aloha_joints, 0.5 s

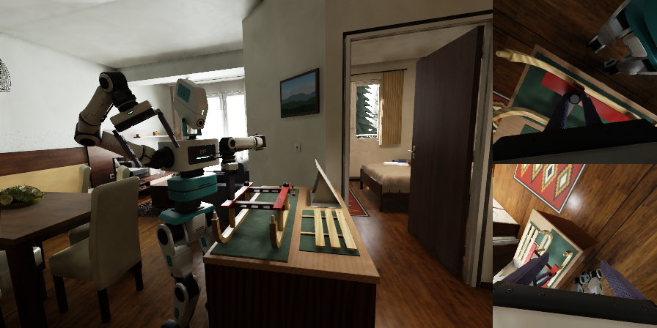R joints -5 115 32 80 -49 101 -129, 407 -435 445, 26 32 -91, -60 -69 -42, 128. L joints 99 5 -88 93 -81 93 149, 382 -50 199, 0 1 -100, -87 49 0, 30. Torso joints 389. Base. Camera 1105 -858 504, -60 79 -14, 80 60 -5
[1.725, 0.085, -1.533, 1.632, -1.416, 1.619, 2.608, 0.23, -0.085, 2.001, 0.563, 1.398, -0.863, 1.755, -2.252, 1.00, 0.389, 0.000, 0.000, 0.000]

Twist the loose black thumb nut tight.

[1.693, 0.087, -1.499, 1.639, -1.450, 1.647, 1.722, 0.01, -0.085, 2.001, 0.563, 1.399, -0.863, 1.755, -2.252, 1.00, 0.389, 0.000, 0.000, 0.000]
